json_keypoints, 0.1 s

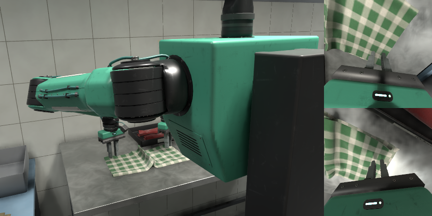R 626 -142 37, -1 0 -100, 50 -86 0, 14. L 661 125 38, 0 -1 -100, -16 99 -1, 20. Base. Camera -440 480 567, 84 -47 -27, -49 -87 -3
{"right": {"points": [627.4, -141.5, 156.9, 617.5, -127.2, 37.0, 634.5, -156.3, 36.9]}, "left": {"points": [661.0, 126.1, 157.8, 658.0, 144.7, 37.7, 664.5, 105.7, 38.0]}, "base": [0.0, 0.0, 0.000]}

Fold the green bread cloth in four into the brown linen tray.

{"right": {"points": [628.1, -141.6, 145.3, 618.4, -127.2, 25.4, 635.4, -156.3, 25.2]}, "left": {"points": [653.3, 129.1, 146.2, 650.2, 147.6, 26.0, 656.7, 108.6, 26.4]}, "base": [-0.1, 0.2, 0.000]}
